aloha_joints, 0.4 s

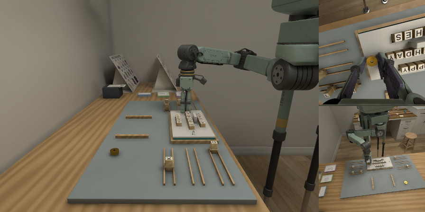R joints 103 92 -80 125 -82 97 -132, 524 -254 59, 1 0 -100, 43 90 0, 34. Torso joints 616. Base. Camera 811 582 340, -18 -94 -30, -98 19 -2
[1.795, 1.610, -1.390, 2.175, -1.437, 1.692, -2.300, 0.28, 0.616, 0.000, 0.000, 0.000]

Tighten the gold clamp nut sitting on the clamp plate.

[1.794, 1.608, -1.389, 2.175, -1.438, 1.696, -2.352, 0.12, 0.616, 0.000, 0.000, 0.000]
